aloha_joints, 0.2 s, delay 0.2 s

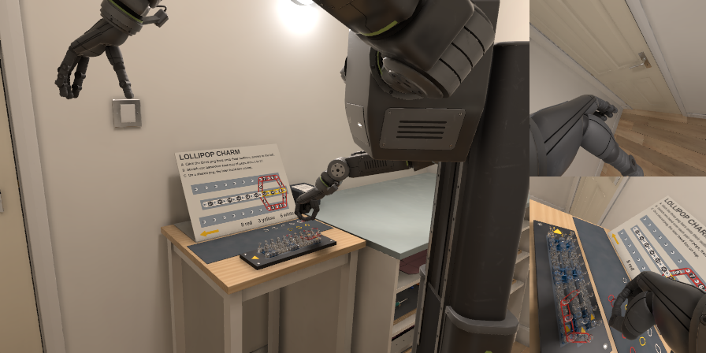R joints -58 14 32 123 38 -38 -5, 188 -414 65, 0 0 -100, 96 -26 -1, 0, tips 14 35 91, 16 43 92, 6 37 53, -8 36 47, -18 35 42. L joints 123 28 -112 98 83 -67 72, 569 71 461, 0 0 -100, -100 0 0, 81, tips 13 10 103, 18 -89 104, 3 -89 105, -11 -90 102, -24 -88 86. Torso joints 859. Base. Camera 238 682 466, 7 -97 -23, -100 -8 1
[2.153, 0.484, -1.957, 1.710, 1.450, -1.170, 1.261, 1.00, 0.013, 0.010, 0.103, 0.018, -0.089, 0.104, 0.003, -0.089, 0.105, -0.011, -0.090, 0.102, -0.024, -0.088, 0.086, -1.004, 0.242, 0.560, 2.145, 0.667, -0.669, -0.081, 0.00, 0.014, 0.035, 0.091, 0.016, 0.043, 0.092, 0.006, 0.037, 0.053, -0.008, 0.036, 0.047, -0.018, 0.035, 0.042, 0.859, 0.000, 0.000, 0.000]

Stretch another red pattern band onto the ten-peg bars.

[2.153, 0.484, -1.957, 1.711, 1.449, -1.170, 1.262, 1.00, 0.013, 0.010, 0.103, 0.018, -0.089, 0.104, 0.003, -0.089, 0.105, -0.011, -0.090, 0.102, -0.024, -0.088, 0.086, -0.965, 0.142, 0.545, 2.120, 0.564, -0.655, -0.049, 0.00, 0.016, 0.041, 0.087, 0.017, 0.036, 0.088, 0.006, 0.037, 0.053, -0.008, 0.036, 0.047, -0.018, 0.034, 0.043, 0.859, 0.000, 0.000, 0.000]
